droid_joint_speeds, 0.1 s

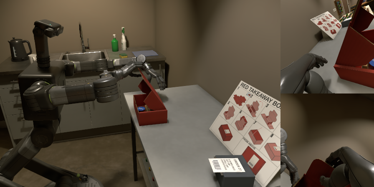R joints 106 21 -102 117 -6 -75 104, 543 73 1109, 81 32 -49, 45 18 87, 26, tips 15 25 124, 21 65 126, 4 67 125, -12 68 122, -27 68 109. L joints 82 39 -66 62 110 -59 -31, 646 186 946, 0 -34 -94, -68 69 -24, 96, tips 15 9 124, 22 -103 125, 4 -103 126, -13 -103 122, -28 -102 104. Torso joints 241. Base. Camera 382 -1201 1530, 11 91 -40, 99 -13 -3

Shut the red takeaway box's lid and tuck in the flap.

[-0.20, -0.10, -0.37, -0.05, -1.09, -0.37, 0.40, 0.82, 0.000, 0.011, 0.000, 0.000, -0.018, 0.000, 0.000, -0.015, 0.000, 0.000, -0.015, 0.000, 0.000, -0.010, 0.000, 0.00, -0.36, -0.09, -0.19, -0.11, -0.01, -0.21, 0.00, 0.000, 0.000, 0.000, 0.000, 0.000, 0.000, 0.000, 0.000, 0.000, 0.000, 0.000, 0.000, 0.000, 0.000, 0.000, -0.002, 0.000, 0.000, 0.00]
